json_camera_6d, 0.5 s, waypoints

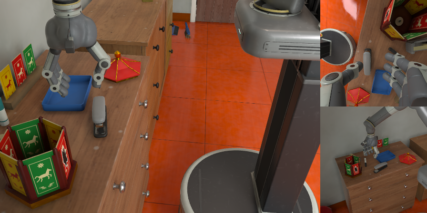R -201 -64 803, -1 80 59, -99 8 -11, 55, tips 0 -40 176, 30 38 178, 0 38 178, -30 38 178. Base. Camera 610, 1 -81 -59
{"arm": {"position": [-0.201, -0.064, 0.803], "rotation": [0.134, 0.590, -0.796, -0.991, 0.075, -0.111], "gripper": 0.055, "thumb": [0.000, -0.040, 0.176], "index": [0.030, 0.038, 0.178], "middle": [0.000, 0.038, 0.178], "ring": [-0.030, 0.038, 0.178]}, "base": [0.000, 0.000, 0.000]}

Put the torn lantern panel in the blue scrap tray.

{"arm": {"position": [-0.219, 0.011, 0.684], "rotation": [0.019, 0.586, -0.810, -0.999, 0.037, 0.004], "gripper": 0.056, "thumb": [0.000, -0.040, 0.176], "index": [0.030, 0.037, 0.178], "middle": [0.000, 0.038, 0.178], "ring": [-0.030, 0.038, 0.178]}, "base": [0.000, 0.000, 0.000]}
